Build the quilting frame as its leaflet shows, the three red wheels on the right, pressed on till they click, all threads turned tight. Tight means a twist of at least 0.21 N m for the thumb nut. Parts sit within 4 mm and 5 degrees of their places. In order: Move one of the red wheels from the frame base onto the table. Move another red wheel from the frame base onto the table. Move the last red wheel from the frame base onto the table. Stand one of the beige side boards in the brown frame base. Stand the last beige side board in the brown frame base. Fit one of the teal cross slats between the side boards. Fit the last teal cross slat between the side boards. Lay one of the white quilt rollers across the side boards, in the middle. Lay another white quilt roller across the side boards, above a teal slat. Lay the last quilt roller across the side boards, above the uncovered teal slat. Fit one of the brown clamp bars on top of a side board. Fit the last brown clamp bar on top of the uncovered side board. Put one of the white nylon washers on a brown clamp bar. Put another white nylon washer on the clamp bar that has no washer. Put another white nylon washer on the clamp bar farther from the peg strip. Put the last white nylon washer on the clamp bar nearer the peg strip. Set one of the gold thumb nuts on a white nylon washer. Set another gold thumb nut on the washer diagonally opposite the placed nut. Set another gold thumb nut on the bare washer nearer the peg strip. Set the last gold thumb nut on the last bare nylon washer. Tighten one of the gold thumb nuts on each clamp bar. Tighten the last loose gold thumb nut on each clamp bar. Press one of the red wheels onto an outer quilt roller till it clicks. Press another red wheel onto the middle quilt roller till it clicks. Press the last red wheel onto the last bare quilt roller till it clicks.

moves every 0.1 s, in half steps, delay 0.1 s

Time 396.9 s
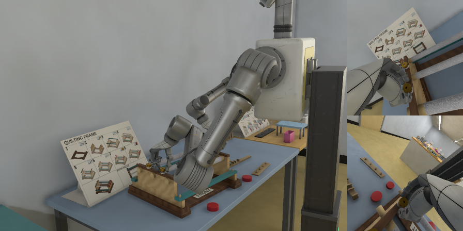C513 R551639667499600499595500469031t515527634i526575635m507574635r490544571e595550708 L484639600501600501589499455031t515473634i526426636m507426635r489457572e514605500

R501498497502424499500 L504498498497428503500
R501498497504452498500 L504500498496456502500
L503500497496480502500
hold
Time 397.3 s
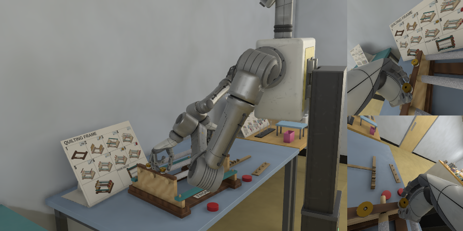C513 R551639667500600500599500516031t515527634i526575635m507574635r490544571e588550705 L484639600501600500600499497031t515473634i526426636m507426635r489457572e524612515

R500498496500500500500 L501498497
hold
Ri500499500 Li500501500
Rt501504500i500496500m500496500 Lt501496500i500505500m500504500
Ri500495500 Lm500505500
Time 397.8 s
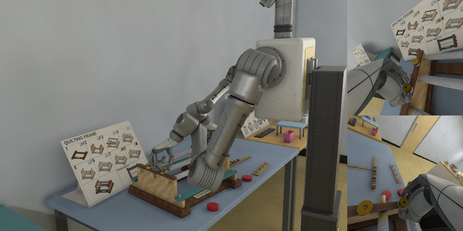C513 R551639667500600500599500516031t515527634i526574635m507574635r490544571e588550705 L484639600500600499600500498031t515473634i526426636m507426635r489457572e525612516

Rt501504500i500495500m500495500 Lt501496500i500506500m500505500
Rt501504500i500495500m500495500 L499498498502502499500t501496500i500506500m500505500
Rt500501500i500495500m500501500 Lt500501500i500501500m500505500
R501498497500502500500i500499499m500499499 L501500497500502500500t500496499i500502499m500501499r500500499
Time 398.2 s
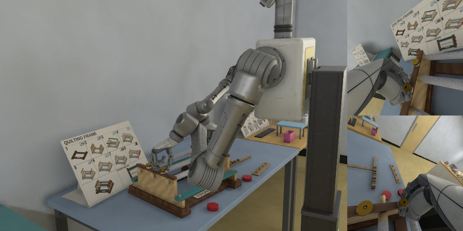C513 R551639667500600500599500516022t515531634i526569636m507570636r490544571e588550705 L484639600500600500600500497022t515470634i526432636m507431636r489457572e525612516

Rt500506499i499498499m500497499r500500499 Lt501491497i499503498m500502498r500500497
R502498499501502502500t501509498i499496499m500495499r500500497 L501500497500502500500t501490497i499504498
R501498497501504502500t501508498i499496499 L501498497500504500500t501492498i499504499m500503499r500500497
R501498497500506500500t501508498i499495499m499495499r500500497 L501498497501504502500t500492498r500500497
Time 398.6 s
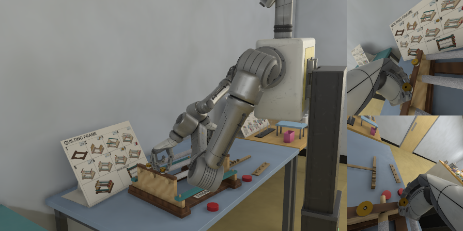C513 R551639667500600500599500514021t515532634i526568636m507569635r490544569e588550705 L484639600500600499600500496021t515469634i526432635m507432635r489457569e524612516

R501498497500520500500t501508498r500500497 L501498497503520501500t500492498r500500497
R501498497500542500500t501508498r500500497 L501498497502542499500t500492499i499505499r500500497e466482454
R501498497500568500500t500508498m500495498r500500497 L498498496500568500500t500492499r500499497
R501498497500590500500e538492514 L498498496500590500500t501491498m500504499r500499497
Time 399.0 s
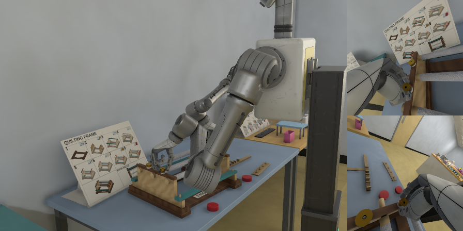C513 R551639667500600500600500499020t515532634i525568636m506569636r490544566e590550706 L484639600500600500598500481021t515469634i525432635m507432635r489456565e521611510

R501498497500602500500t500510497r500501497 L501498497502602499500t501488497i500505499r500499497
R501498497500606500500t501511497i500495498 L501498497502606499500t501488497e409414417
R502498499500606500500t501512497m500495498r500501498 L501498497501608497500t501488497r500499498
R502498499499606503500t501512497r499501498 L501498497503608497500t501488497i499505498
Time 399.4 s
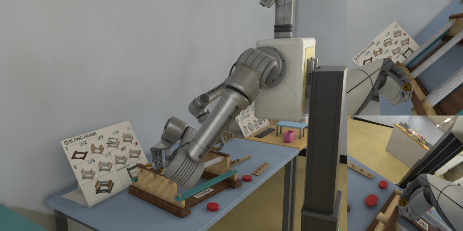C513 R551639667500600501570500428020t515532634i526567635m507569635r490545562e600549709 L484639600499600499556500417020t515469634i526433636m507432635r489455562e506598493

R502498499499606503500t501512497 L501498497503606497500t501489497r500498499
R502498499499606503500t500512497r500501499e586484510 L501498497503606497500t501489497
R503498501499606503500t500512497r500501499 L499498498501606497500t501489497
R503498501501602502500t500512497 L497498497501602497500t501489497e424386573
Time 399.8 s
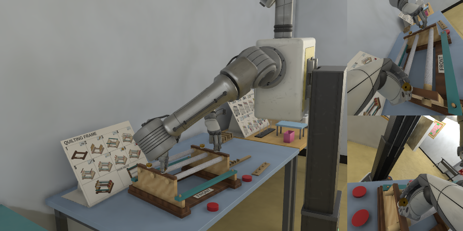C513 R551639667501600501510501400020t516532634i526567635m507569635r489546561e618547712 L485639600499600499491499400020t515468634i526432635m507432635r489453560e485573490

R503498501501600502500t500511497m499494498 L497496497499598498500t500489497
R500498500499596503500t500511497i498494499e582510488 L500496500498596496500t500489497
R499498498500592504500t500511497m500493498e597546473 L500496500498594496500t500490497m499504498
R500498496502592504500t500511497 L503496501498596496500t500490497
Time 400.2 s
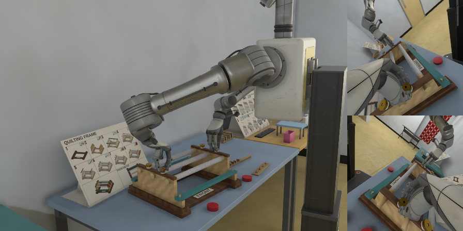C513 R551639667502600500435502424020t516533634i526568636m506569635r489546560e635545712 L484639600499600500423499436020t516468634i526432635m507432635r489453560e473556504

R500498494502596504500t500511497m500494498 L503496501499598498500t500490497
R500500496502602504500t500511497e594640409 L503496501499602498500t500490498
R501500497503604503500t500512497 L502496499498604501500t500490498
R502498499505608502500t500512497m500495498 L502496499498606501500t500490498
